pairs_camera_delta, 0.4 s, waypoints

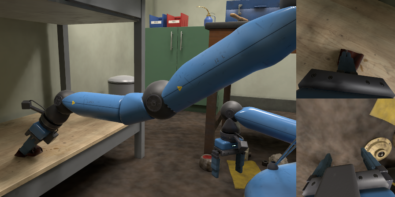R 289 265 918, -1 98 19, 93 -6 35, 94. L -400 167 825, -68 70 24, 15 -19 97, 2. Camera 590, 1 -98 -19

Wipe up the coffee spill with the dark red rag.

R: position x=+0 y=+0 z=+0 | L: position x=+11 y=-5 z=+31 rotation rx=+0.4 ry=+2.5 rz=+1.9 grip=-2
